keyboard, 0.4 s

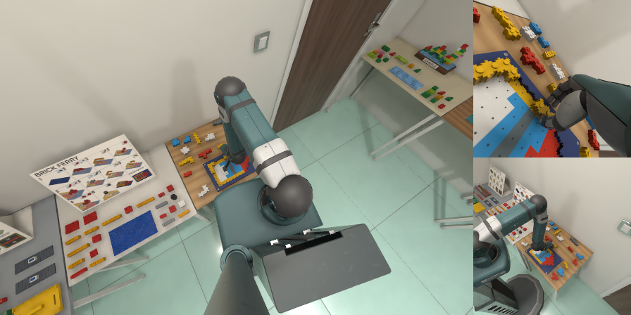R -56 957 460, 8 99 12, -59 -4 80, 32, tips 15 24 124, 21 71 125, 4 70 125. Base. Camera 994, 0 91 42, 100 0 0

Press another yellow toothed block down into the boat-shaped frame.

> d13 r14 s17 k16 e12 l1 x1 index 0 -1 1
